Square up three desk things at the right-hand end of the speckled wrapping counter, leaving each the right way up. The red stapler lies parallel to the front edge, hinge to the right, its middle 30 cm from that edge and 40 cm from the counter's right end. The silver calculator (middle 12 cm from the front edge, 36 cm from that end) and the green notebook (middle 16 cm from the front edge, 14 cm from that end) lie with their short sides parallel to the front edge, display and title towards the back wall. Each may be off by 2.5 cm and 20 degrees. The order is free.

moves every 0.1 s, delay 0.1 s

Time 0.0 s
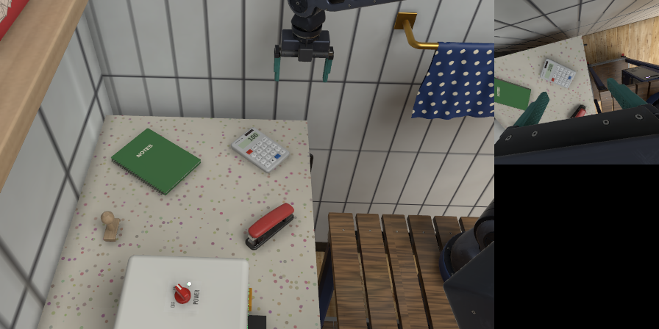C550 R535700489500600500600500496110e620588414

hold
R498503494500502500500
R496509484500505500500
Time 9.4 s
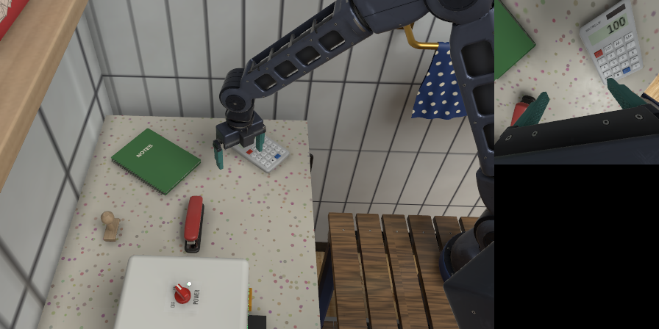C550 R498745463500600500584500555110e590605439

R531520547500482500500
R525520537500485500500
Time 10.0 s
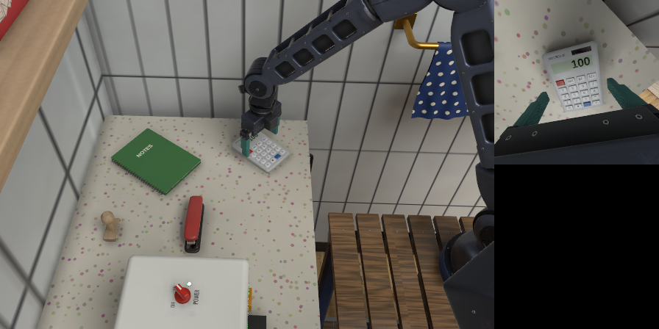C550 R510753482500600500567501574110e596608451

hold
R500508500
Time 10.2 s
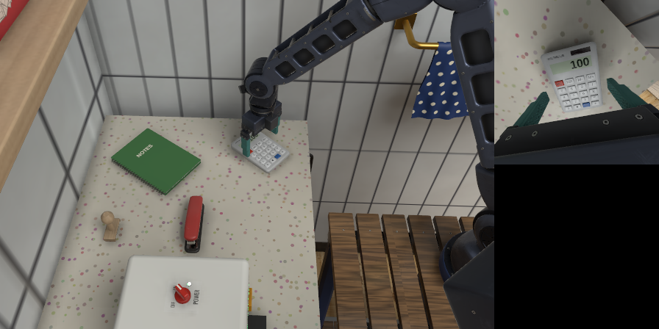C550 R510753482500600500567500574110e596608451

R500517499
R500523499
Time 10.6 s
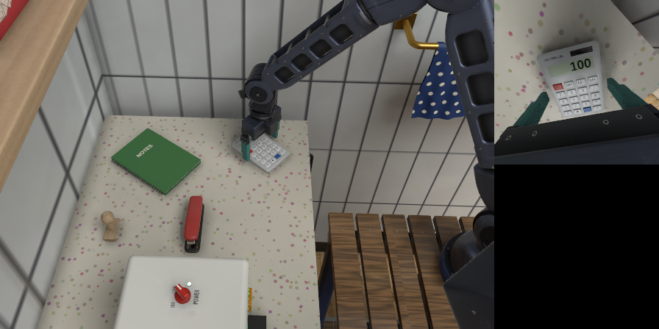C550 R510759482500600500567500574110e593611453

hold
hold
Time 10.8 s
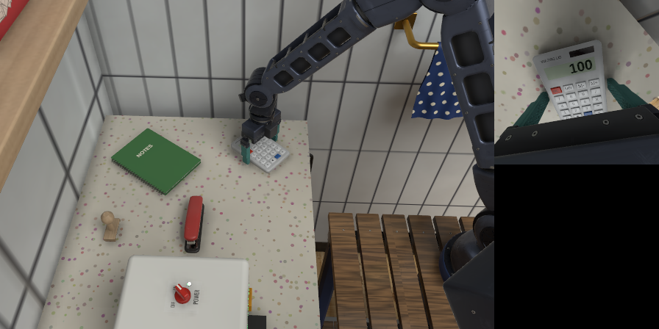C550 R510761482500600500567500574110e592612454

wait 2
R500500500500500500460
R500500500500500500460
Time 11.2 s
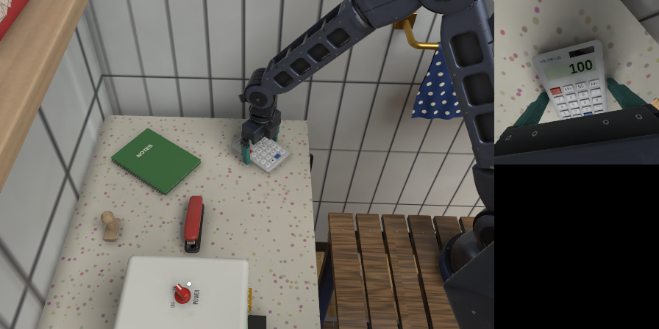C550 R510761482500600500567500574110e592612454

R500500500500500500460
hold
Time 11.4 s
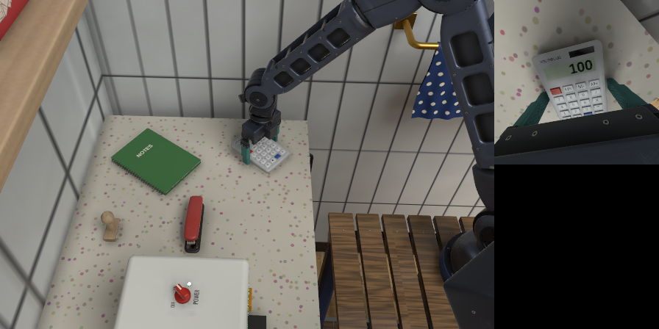C550 R510761482500600500567500574100e592612454

R500500500500500500460
R500500500500500500490
R500496500500500500490
R500489500500500500490
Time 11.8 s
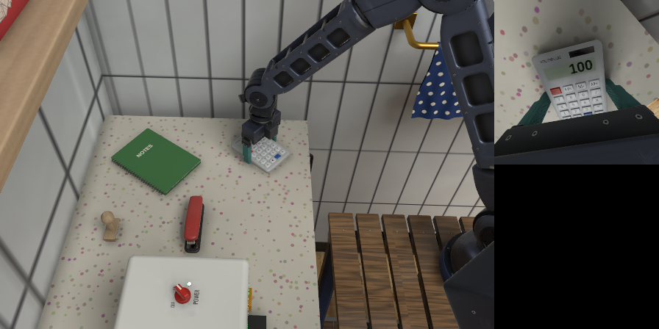C550 R510761482500600500567500574099e592612454

R500480500
R500474500e514490493
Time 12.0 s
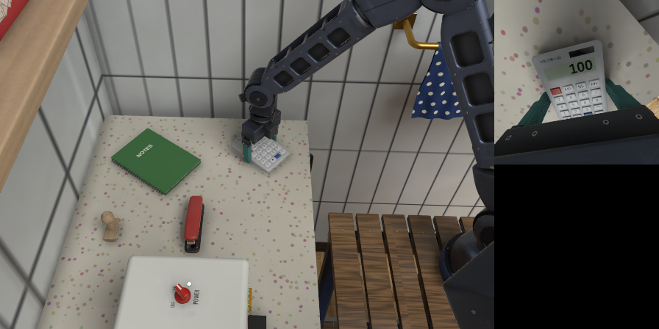C550 R510760482500600500567500574099e593611454

R500476500
R500484500
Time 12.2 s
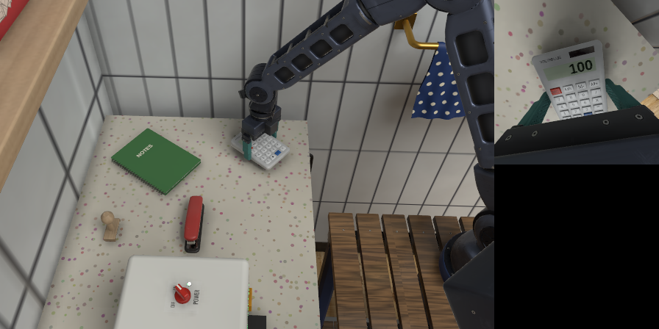C550 R510755482500600500567500574099e596609452

hold
R500497500
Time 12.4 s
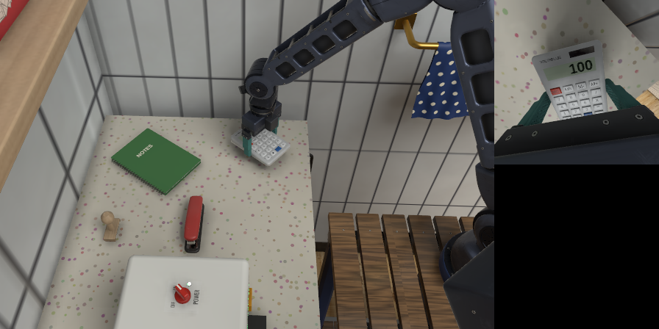C550 R510753482500600500567500574099e597608451

hold
hold
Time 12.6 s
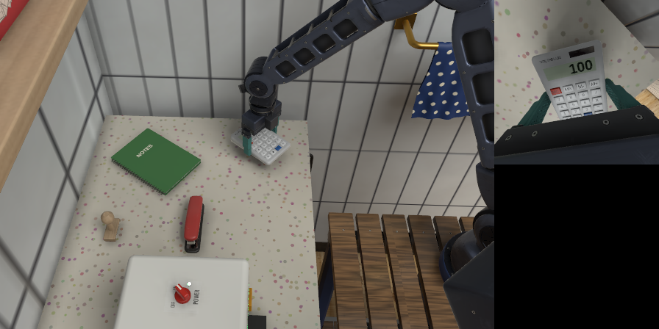C550 R510752482500600500567500574099e597608451

R501500488500496500500
R501500474500491500500
R502499456500485500500
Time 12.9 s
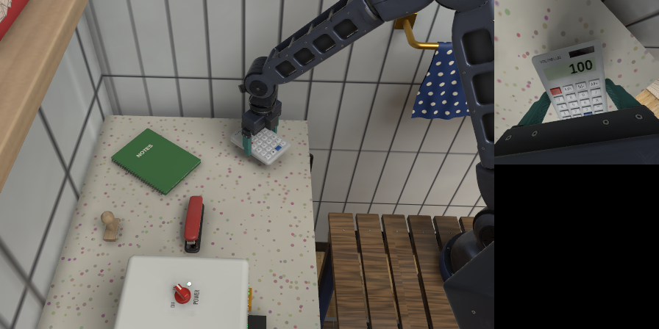C550 R511753481500600500566500575099e597607450

R502499444500481500500
R503500435500479500500
